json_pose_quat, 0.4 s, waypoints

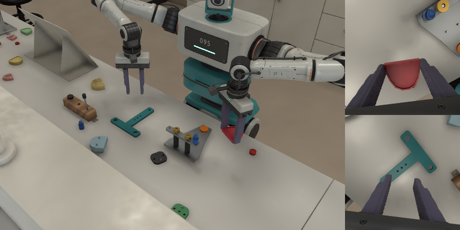R 343 -195 159, 0 0 -100, 66 -75 0, 46. L 319 251 170, 0 0 -100, -42 -91 0, 71. Base. Camera 1139 672 966, -60 -50 -62, -65 76 1
{"right": {"position": [0.343, -0.195, 0.159], "rotation": [0.001, -0.937, -0.350, 0.001], "gripper": 0.046}, "left": {"position": [0.319, 0.251, 0.170], "rotation": [0.000, -0.976, 0.217, -0.002], "gripper": 0.071}, "base": [0.000, 0.000, 0.000]}

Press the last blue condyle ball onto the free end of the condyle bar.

{"right": {"position": [0.455, -0.276, 0.118], "rotation": [0.001, -0.988, -0.154, -0.002], "gripper": 0.036}, "left": {"position": [0.319, 0.250, 0.170], "gripper": 0.068}}
